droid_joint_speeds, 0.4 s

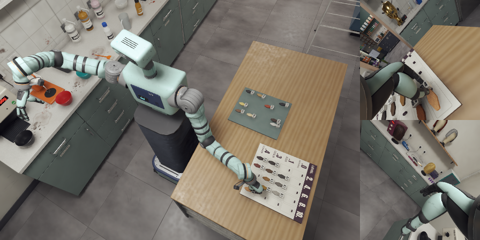R joints 101 89 -55 95 133 -115 71, 443 -345 1428, 0 0 -100, 100 0 0, 81, tips 13 -10 103, 18 89 104, 3 90 105. L joints 9 16 68 99 19 -101 53, 196 682 935, 3 -5 -100, 0 -100 5, 6, tips 13 -26 105, 13 -51 105, 6 -38 53. Torso joints 375. Base. Camera 553 592 2213, -39 -33 -86, -48 87 -12

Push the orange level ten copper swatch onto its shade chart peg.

[0.00, -0.01, 0.00, -0.01, -0.01, 0.00, 0.00, 0.00, 0.000, 0.000, 0.000, 0.000, 0.000, 0.000, 0.000, 0.000, 0.000, 0.01, 0.00, -0.01, -0.01, -0.01, 0.00, 0.01, 1.00, 0.000, 0.000, 0.000, 0.000, 0.000, 0.000, 0.000, 0.000, 0.000, 0.000, 0.000, 0.000, 0.000]
